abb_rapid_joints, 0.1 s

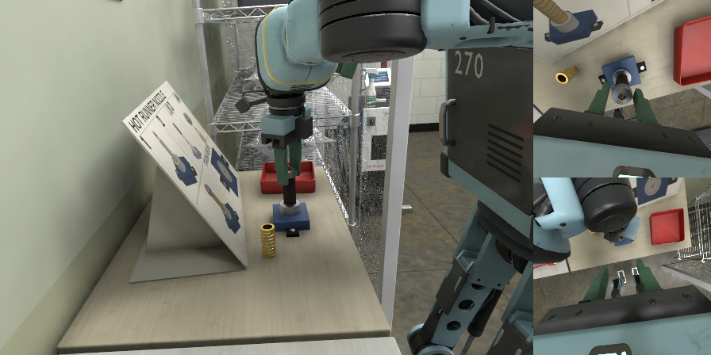R joints 107 22 -75 132 90 -104 109, 297 -61 295, 35 0 -94, 0 -100 0, 48. L joints 99 2 -104 86 93 -76 51, 401 -61 105, 0 0 -100, -54 -84 0, 41. Torso joints 519. Base. Camera 440 609 375, 1 -93 -38, -100 2 -6
T_ROB_R: MoveAbsJ [106.8,22.4,-75.4,132.4,90.1,-104.4,108.9], vmax, fine, tool0;
T_ROB_R: g_MoveTo 48.4;
T_ROB_L: MoveAbsJ [98.9,1.6,-104.0,85.5,93.0,-76.2,51.0], vmax, fine, tool0;
T_ROB_L: g_MoveTo 41.3;
Set_torso [519.2];
Set_base [0.0,0.0,0.0];

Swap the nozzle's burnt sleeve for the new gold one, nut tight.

T_ROB_R: MoveAbsJ [106.9,22.3,-75.4,132.4,90.2,-104.4,109.0], vmax, fine, tool0;
T_ROB_R: g_MoveTo 48.8;
T_ROB_L: MoveAbsJ [98.1,1.7,-103.0,85.4,92.2,-77.1,22.9], vmax, fine, tool0;
Set_base [0.1,0.0,0.0];
